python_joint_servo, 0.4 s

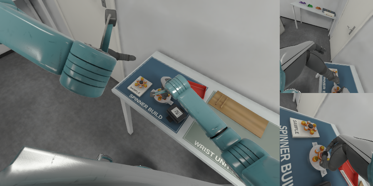R joints 33 7 -47 81 3 -67 39, 519 -37 39, 0 0 -100, 99 15 0, 8, tips 17 30 107, 18 61 108, 7 44 66. L joints 99 34 -98 144 -132 115 24, 420 143 336, 72 -36 -59, -23 -93 29, 96, tips 15 12 123, 21 -106 124, 4 -106 125. Torso joints 382. Base. Camera 114 12 626, 54 10 -83, 18 -98 0
right.servo_j([0.581, 0.118, -0.821, 1.411, 0.046, -1.168, 0.689])
right.gripper.move(0.008)
right.move_thumb(0.017, 0.030, 0.107)
right.move_index(0.018, 0.061, 0.108)
right.move_middle(0.007, 0.044, 0.066)
left.servo_j([1.733, 0.591, -1.711, 2.513, -2.299, 2.008, 0.422])
left.gripper.move(0.096)
left.move_thumb(0.015, 0.012, 0.123)
left.move_index(0.021, -0.106, 0.124)
left.move_middle(0.004, -0.106, 0.125)
torso.move(0.382)
base.move(0.000, 0.000, 0.000)

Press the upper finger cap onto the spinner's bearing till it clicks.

right.servo_j([0.575, 0.113, -0.823, 1.378, 0.038, -1.134, 0.692])
right.gripper.move(0.005)
right.move_thumb(0.017, 0.031, 0.106)
right.move_index(0.018, 0.057, 0.106)
